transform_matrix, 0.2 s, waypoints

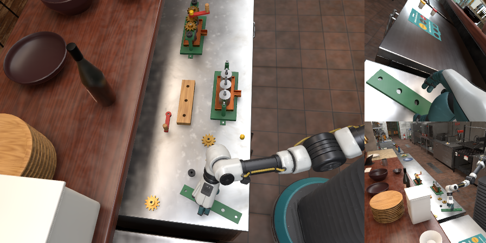R 644 -44 40, 0 0 -100, 51 86 0, 54, tips 15 12 124, 23 81 125, 6 81 125, -10 40 66, -21 39 59. Base. Camera 641 140 1078, 8 -45 -89, -99 4 -11
matrix: -0.860 0.510 0.000 0.644 0.510 0.860 0.000 -0.044 0.000 0.000 -1.000 0.040; gripper: 0.054; thumb: 0.015 0.012 0.124; index: 0.023 0.081 0.125; middle: 0.006 0.081 0.125; ring: -0.010 0.040 0.066; little: -0.021 0.039 0.059
base: 0.000 0.000 0.000

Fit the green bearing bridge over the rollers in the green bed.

matrix: -0.861 0.509 -0.002 0.643 0.509 0.861 0.002 -0.045 0.003 0.001 -1.000 0.038; ring: -0.011 0.040 0.066
